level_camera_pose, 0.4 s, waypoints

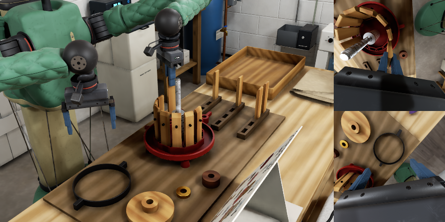R -230 534 873, 0 100 0, -98 0 -19, 110. L -5 529 1151, 1 100 1, -44 0 90, 11. Camera 1629, -2 49 87, 100 3 0
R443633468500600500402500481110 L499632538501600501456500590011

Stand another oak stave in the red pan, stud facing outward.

R443633469500600500402500481110 L496641537500600501459499591000
